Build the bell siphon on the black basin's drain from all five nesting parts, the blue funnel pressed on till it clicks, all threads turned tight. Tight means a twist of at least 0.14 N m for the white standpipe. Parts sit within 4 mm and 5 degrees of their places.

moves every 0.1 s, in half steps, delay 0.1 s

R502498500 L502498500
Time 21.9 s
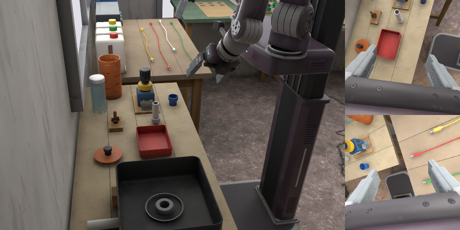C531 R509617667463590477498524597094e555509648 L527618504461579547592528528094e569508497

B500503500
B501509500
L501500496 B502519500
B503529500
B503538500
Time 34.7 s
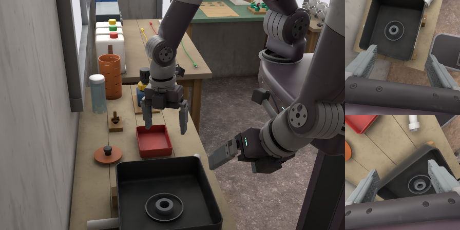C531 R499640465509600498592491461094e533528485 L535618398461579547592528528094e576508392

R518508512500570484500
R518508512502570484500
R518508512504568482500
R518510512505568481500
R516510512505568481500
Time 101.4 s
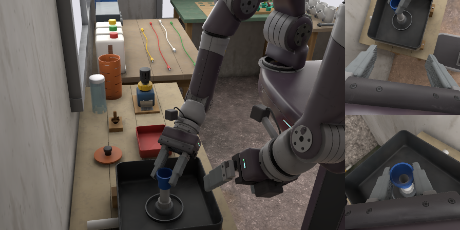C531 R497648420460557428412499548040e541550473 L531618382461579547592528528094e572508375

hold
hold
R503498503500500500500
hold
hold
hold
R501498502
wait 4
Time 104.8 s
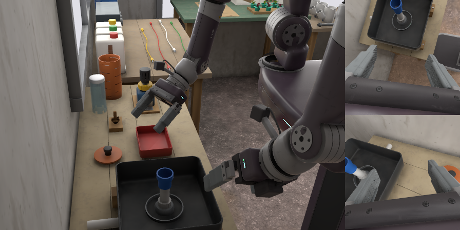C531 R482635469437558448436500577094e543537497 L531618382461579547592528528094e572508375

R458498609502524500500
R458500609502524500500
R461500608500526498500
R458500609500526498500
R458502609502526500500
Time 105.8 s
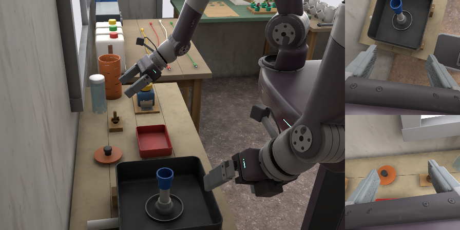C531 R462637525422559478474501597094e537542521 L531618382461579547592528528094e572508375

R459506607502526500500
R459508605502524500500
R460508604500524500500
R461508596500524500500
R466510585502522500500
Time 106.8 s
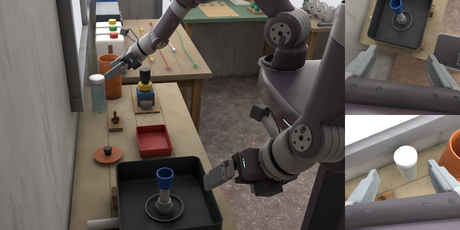C531 R443643568420560506508500600094e528556536 L531618383461579547592528528094e572508375

R497502505
hold
hold
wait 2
R500496498
hold
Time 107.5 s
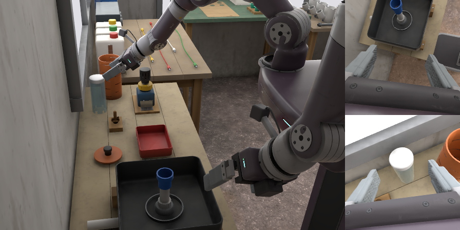C531 R442644569420560508509500600094e527559537 L531618383461579547592528528094e572508375

hold
hold
R492514498500500500494
R478532499
R467548501
R463554502
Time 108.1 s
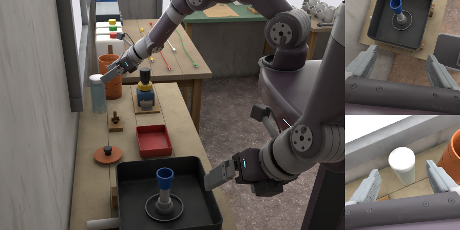C531 R439648569421560508509500600088e526562537 L531618382461579547592528528094e572508375

R465550500
R471542501
R477530501
R485520501
R492510498
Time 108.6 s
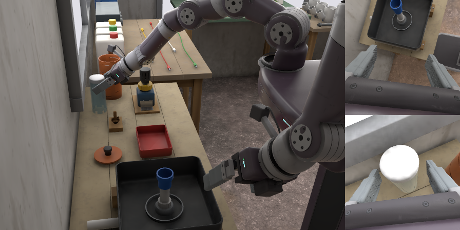C531 R431659570421560507509500600088e520577537 L531618383461579547592528528094e573508375

hold
hold
hold
R502498500500502500465
hold
R502498499500500500500
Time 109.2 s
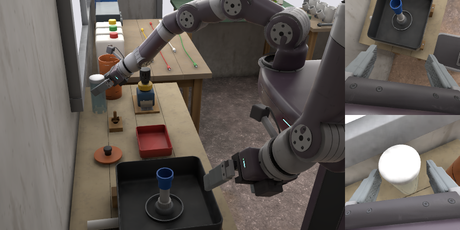C531 R430661570421560508510500600080e520579537 L531618383461579547592528528094e572508375

hold
hold
hold
R502488499
R503470497500498500500
R508452483500492500500
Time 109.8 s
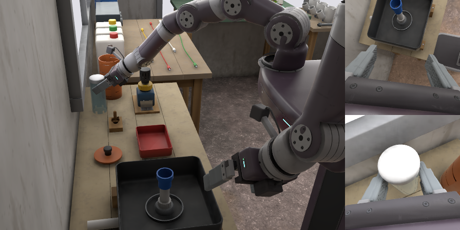C531 R430660570421560508510500600058e520579537 L531618383461579547592528528094e572508375

R519444461500486500500
R529442437500482500500
R538444416500478500500
R543448405498474500500
R546452400498474500500
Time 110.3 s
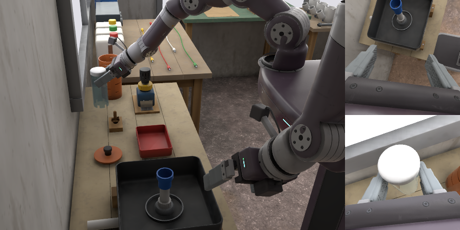C531 R435647559420560499498499600058e523563534 L531618383461579547592528528094e572508375

R546456398498474500500
R546460398498474500500
R547462396500472500500
R549462396500472500500
R549464396498474500500
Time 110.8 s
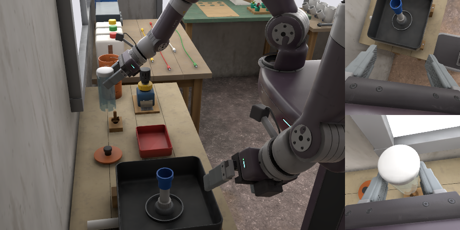C531 R446637533423560481476500597058e529547524 L531618383461579547592528528094e572508375

R549466396498474500500
R549466396498474500500
R549466396498474500500
R551468397498472500500
R551470397500472502500
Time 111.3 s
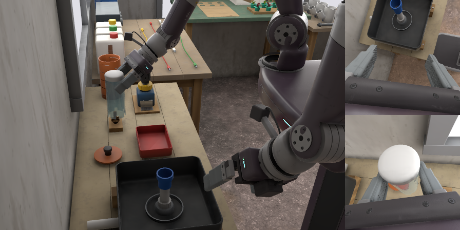C531 R458628507429561465456500590058e535535514 L531618382461579547592528528094e572508375

R551472397500474502500
R551470395498474500500
R553472395498472500500
R551472397498472500500
R553474397500474500500
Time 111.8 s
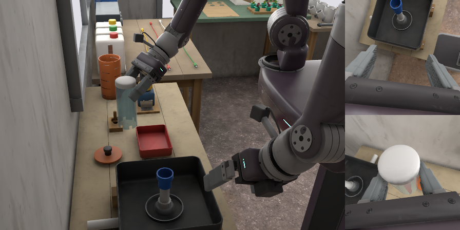C531 R470621480438560450437500578058e542528504 L531618382461579547592528528094e572508375

R552474399500474500500
R553476397498474500500
R553476397498474500500
R552476399498474500500
R552478401498474500500
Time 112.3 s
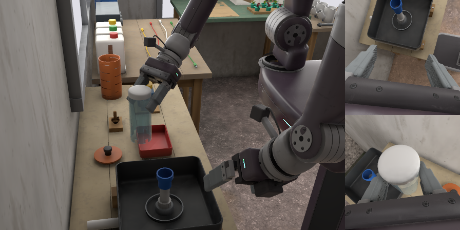C531 R482615453451561438422500562058e549522494 L531618382461579547592528528094e572508375

R548482407498476500500
R546486416498478500500
R539490429498482501500
R535492438500484502500
R528498451500486500500
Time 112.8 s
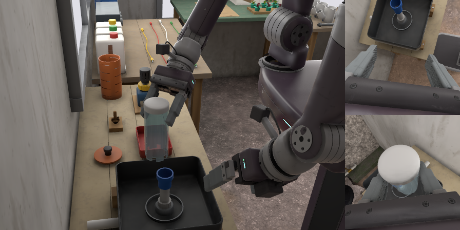C531 R493611430463560429411500546058e552520486 L531618382461579547592528528094e572508375

R521504464500488500500
R513508478
R509504490
hold
hold
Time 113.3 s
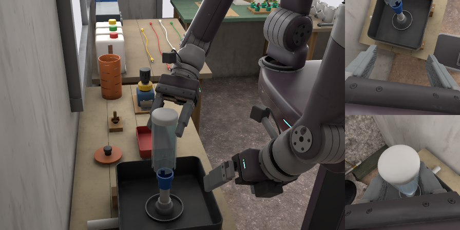C531 R497613421469560427408500539058e552522482 L531618382461579547592528528094e572508375

hold
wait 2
R501498504
hold
R501498504
hold
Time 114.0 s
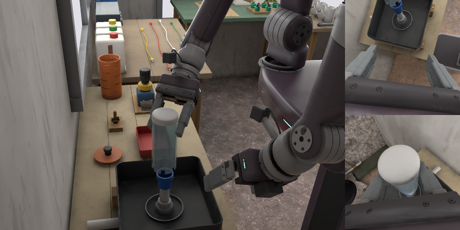C531 R498613422469560427408500539058e552522482 L531618382461579547592528528094e572508375

hold
R503518503
R505540503
R506560501
R504572501
R503582503
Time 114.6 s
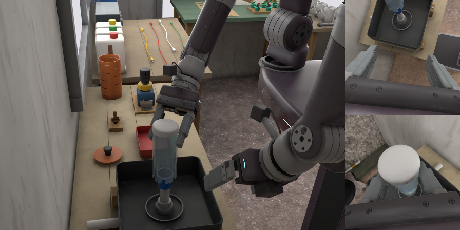C531 R498622421469560427408500539058e549527481 L531618382461579547592528528094e572508375

R503584503
R501576502500500500500
R501564502
R503554505
R503544503
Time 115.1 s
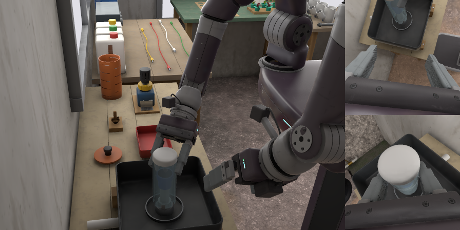C531 R498642421469560426408500539058e541542476 L531618382461579547592528528094e572508375

R503530503
R501520502
R501510502
hold
hold
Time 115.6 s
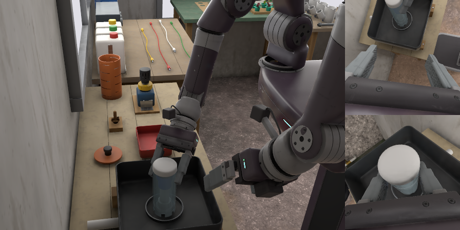C531 R498648421469560426408500539058e538549475 L531618382461579547592528528094e572508375

R503500503500500500536
hold
hold
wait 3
R509484516
R512472536
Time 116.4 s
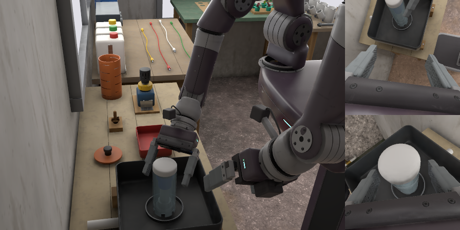C531 R498649422469560426408500539094e538549475 L531618382461579547592528528094e572508375

R504470563500510500500
R491474584500520500500
R480480602500526502500
R472484613500528502500
R469486616500530502500
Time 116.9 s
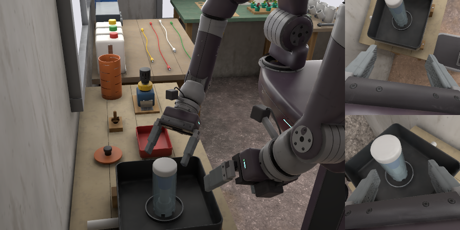C531 R497642438461560430413500549094e541542485 L531618382461579547592528528094e572508375

R467486616500530502500
R467488617500532500500
R465488617500532500500
R465490617500532502500
R467490617500532502500
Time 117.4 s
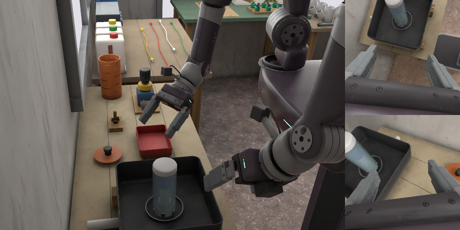C531 R489639468443559443429500570094e542539500 L531618382461579547592528528094e572508375

R464490619501532502500
R464490619501532502500
R464492619500532502500
R465492617500532502500
R464492619502532500500
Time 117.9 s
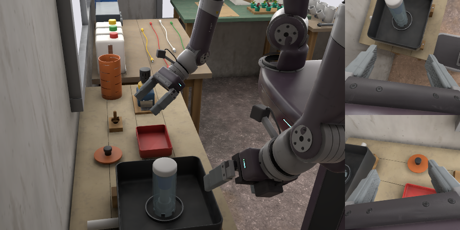C531 R481637498429558459450499587094e543539513 L531618382461579547592528528094e572508375

R466492621502532500500
R466490619500532502500
R466492619500532502500
R466494619501532502500
R466492619501532502500
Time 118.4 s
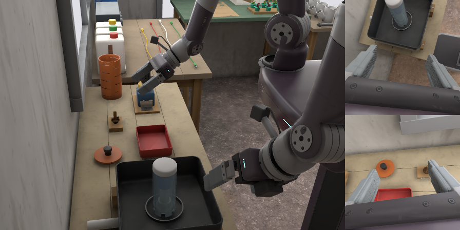C531 R472635529420557479475499597094e543540524 L531618382461579547592528528094e572508375

R466492619500532500500
R464492619500532500500
R464494619501532502500
R466494619501532502500
R467496616501532502500
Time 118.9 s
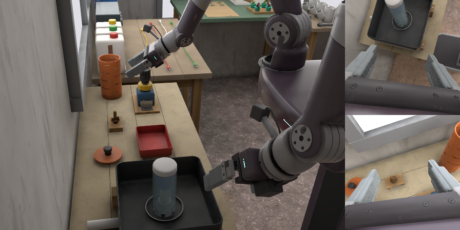C531 R463634559417556501501500600094e541545533 L531618383461579547592528528094e572508375

R467496616500532502500
R469498606500530502500
R472498596502526500500
R475498580502522500500
R478500569501520502500
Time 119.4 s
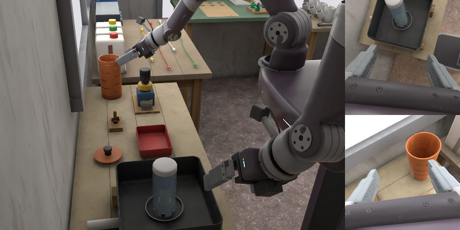C531 R455635587419555521526500597094e536552541 L531618383461579547592528528094e572508375

R480504553501516502500
R483506537501514502500
R491502521
R498498508500504500500
R502496500
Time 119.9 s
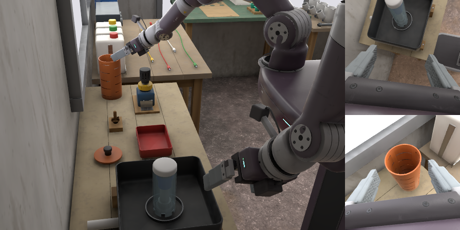C531 R450636599422554531537500593094e533559545 L531618383461579547592528528094e572508375

hold
hold
hold
hold
R503496497
hold
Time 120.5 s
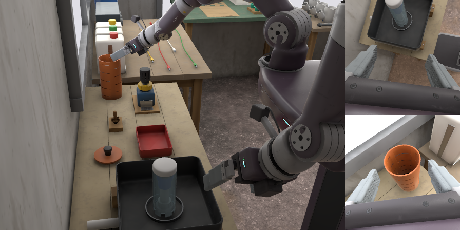C531 R450636599423555532538500593094e533559544 L531618383461579547592528528094e572508375

hold
hold
R489510502
R478524507
R469536511
R466540515
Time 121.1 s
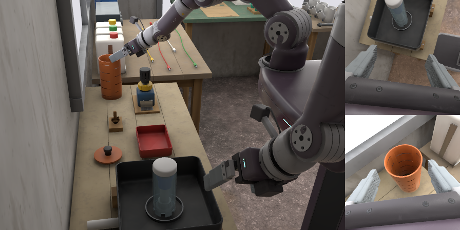C531 R447639600422555532538500593094e531562545 L531618383461579547592528528094e572508375

R468536513
R473530510
R480522508
R484516507
hold
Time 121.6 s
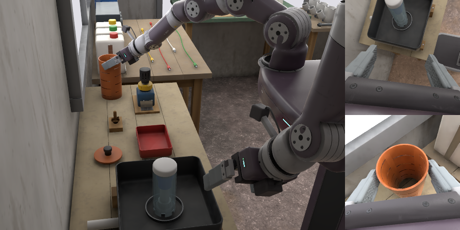C531 R439648603423555531538500593094e526575547 L531618383461579547592528528094e572508375

hold
hold
R502498499502500500489
R502498499
R502498499500500500500
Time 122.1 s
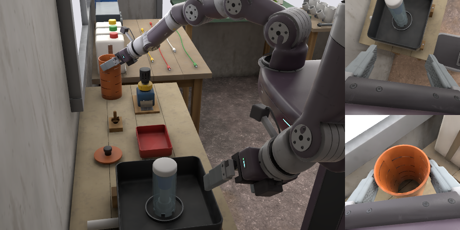C531 R438649604422555532538500593089e525577547 L531618383461579547592528528094e572508375

hold
R502496499
R503482495500498500500
R505464487500496500500
R513450462500492500500
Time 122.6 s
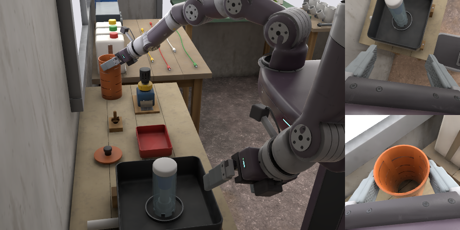C531 R438649603422555531537500593090e525576547 L531618383461579547592528528094e572508375

R522450433500486500500
R529450412500480500500
R533454401500476500500
R535456393500476502500
R535458393500476502500
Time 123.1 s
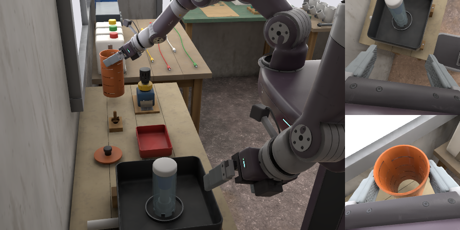C531 R443637587419555521525500597090e530559541 L531618383461579547592528528094e572508375

R535458393500476500500
R535460391500474500500
R535462391500474500500
R536462389500474500500
R536462389500476500500
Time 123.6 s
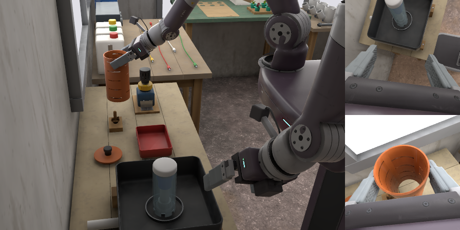C531 R452628559417555504505500600090e537543530 L531618383461579547592528528094e572508375

R536464389500476502500
R535464391500476502500
R537464392500474500500
R537464392500474500500
R537466392500476500500
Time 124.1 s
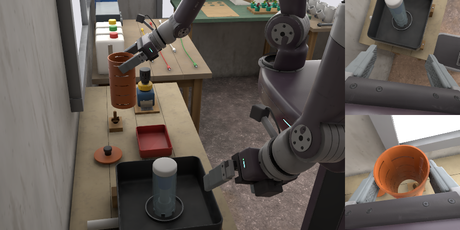C531 R460619531417555487485499599090e544531519 L531618383461579547592528528094e572508375

R538466390500476502500e526462461 Le502500500
R540466390498474501500
R539466392498474500500e518462465 Le502500500
R539468392500474500500e514458466 Le502500500
R539468392500476500500e512460466 Le502500500
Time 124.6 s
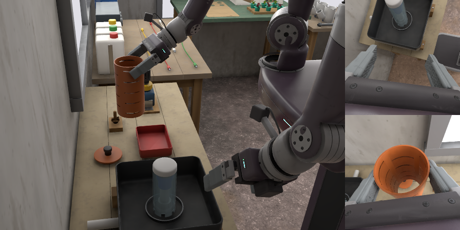C531 R470611503422555470465500593090e551521508 L531618382461579547592528528094e573508376

R539468392498476500500
R540466390498476501500
R542468391500474502500
R541470393500474500500
R541470393500474500500
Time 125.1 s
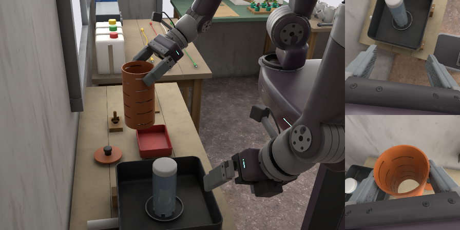C531 R479604475429555456446500584090e558514499 L531618382461579547592528528094e573508376

R541470393498476501500
R542470391498476501500
R541472393500476500500
R540474398500476500500
R536476408498478501500
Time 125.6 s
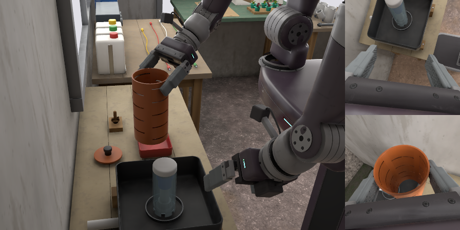C531 R489597447440556442430500572090e564510492 L531618382461579547592528528094e573508376

R534480415498480501500
R529486427498482500500
R525490438498486500500
R519498453500488500500
R516502467500492502500
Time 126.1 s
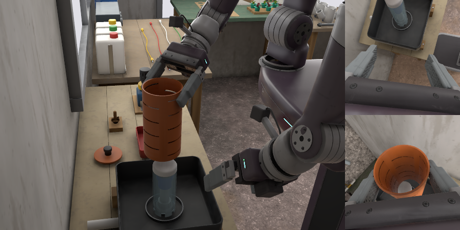C531 R496594426450556433420500560090e565510487 L531618382461579547592528528094e573508376

R510500484
R505498495
hold
hold
hold
